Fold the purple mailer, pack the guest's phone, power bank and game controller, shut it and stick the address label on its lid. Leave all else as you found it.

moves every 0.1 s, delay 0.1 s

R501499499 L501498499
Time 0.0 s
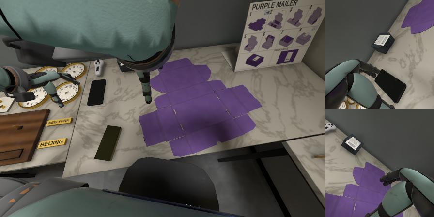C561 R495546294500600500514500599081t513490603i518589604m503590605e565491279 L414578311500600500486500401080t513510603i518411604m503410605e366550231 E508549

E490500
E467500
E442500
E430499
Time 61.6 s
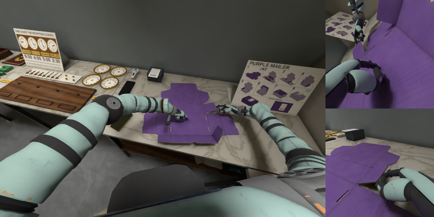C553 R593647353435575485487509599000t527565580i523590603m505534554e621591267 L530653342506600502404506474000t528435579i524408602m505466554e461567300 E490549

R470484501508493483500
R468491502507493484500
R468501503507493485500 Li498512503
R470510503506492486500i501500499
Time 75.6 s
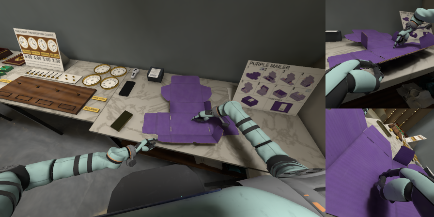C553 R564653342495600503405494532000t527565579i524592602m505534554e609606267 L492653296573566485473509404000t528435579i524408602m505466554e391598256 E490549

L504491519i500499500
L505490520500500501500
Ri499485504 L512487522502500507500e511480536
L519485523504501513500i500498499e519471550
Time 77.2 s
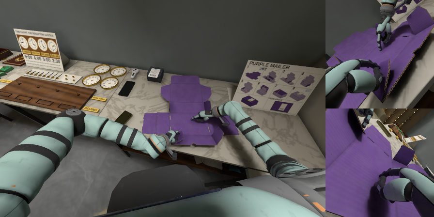C553 R564654342495600503405494532000t527565579i525593601m505534554e608606267 L515645307533594494463508408000t528435579i525407601m505466554e419579294 E490549

Ri497483505 L465495514496497485500i499500501e454498481
Ri497483505 L462501511496497489500
L457502514495493503500
Ri497484504 L453500519494489518500
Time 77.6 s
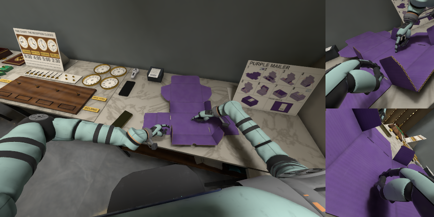C553 R564653342495600503405494532000t527565579i524592602m505534554e609606267 L500643313549587491469507405000t528435579i524407602m505466554e403576288 E490549

L452500521494488525500e502454517
L452500522494488527500e508456517
L451500522494487527500e512462515
L454501520495488525500e514469513
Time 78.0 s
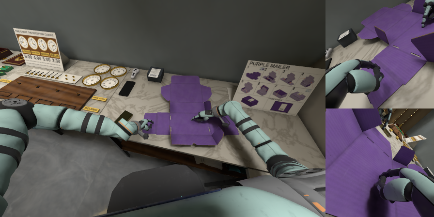C553 R564653342495600503405494532000t527565579i524592602m505534554e608606267 L477644321518598489488491401000t528435579i524407602m505466554e405558294 E490549

L472500513497493516500e511482508
L491498506498498507500e506493504
hold
L500499501500500501500
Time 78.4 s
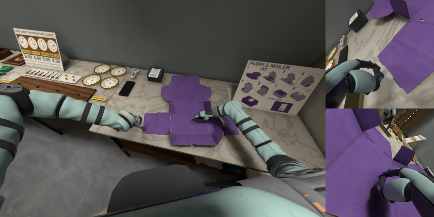C553 R564653341495600503405494532000t527565579i524592602m505534554e609606267 L467644325500599486499486401000t528435579i524407602m505466554e407553296 E490549

L499500501500502501500
L495505503497513500500
Ri498485504 L491509506495525500500
L489511507494531499500e498488499
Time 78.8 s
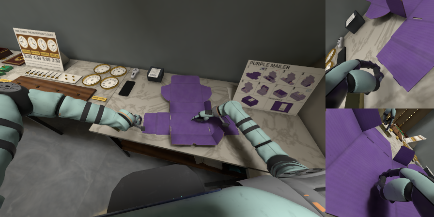C553 R564653341495600503405494532000t527565579i524592602m505534554e609606267 L465645326497599483485483403000t528435579i524407602m505466554e405552295 E490549

L489511507494530499500
L495510505497518499500
L501511502
L503508501499501499500
